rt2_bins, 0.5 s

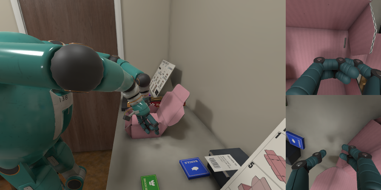R 513 -99 68, 43 -7 -90, -44 85 -28, 37, tips 0 -27 145, 12 30 151, -12 23 147. L 491 118 17, -1 18 -98, 1 98 18, 0, tips 0 31 129, 12 26 88, -12 22 97. Base. Camera 431 -646 425, 8 94 -33, 100 -9 -2

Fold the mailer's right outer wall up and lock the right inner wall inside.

0 128 128 128 125 127 132 175 128 128 128 128 115 125 128 128 128 128 128 128 128 128 128 255 128 128 128 128 125 131 128 128 128 128 128 128
